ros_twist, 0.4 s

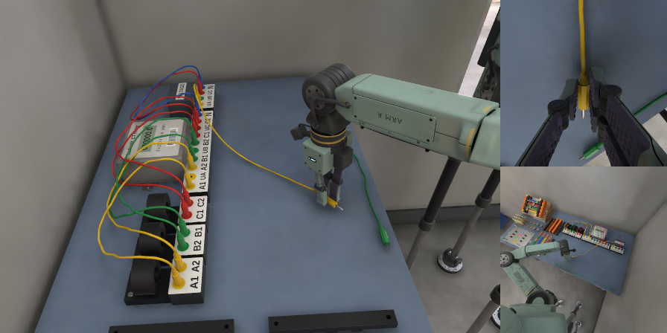R 592 -71 38, -3 6 -100, -95 -31 1, 11. Base. Camera 924 365 617, -26 -69 -68, -91 41 -6

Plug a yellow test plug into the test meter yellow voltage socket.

twist: {linear: {x: 0.042, y: -0.007, z: 0.176}, angular: {x: -0.70, y: 0.64, z: -0.04}}
gripper: {position: 0.000}
cmd_vel: {linear: {x: 0.000, y: 0.000}, angular: {z: 0.000}}
